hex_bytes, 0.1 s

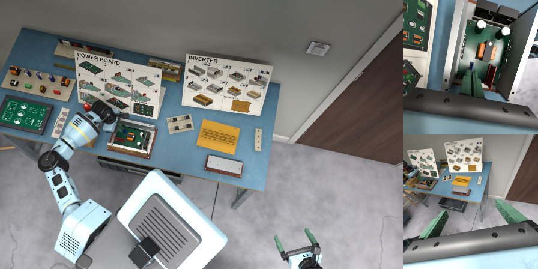R 421 1361 102, -19 57 80, 97 -1 23, 110. L -302 1685 634, 25 97 -6, -21 -1 -98, 2. Base. Camera 1738, 6 94 34, 100 -6 0

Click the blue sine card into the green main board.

800800800800800800000800800800800800800FFC800800800
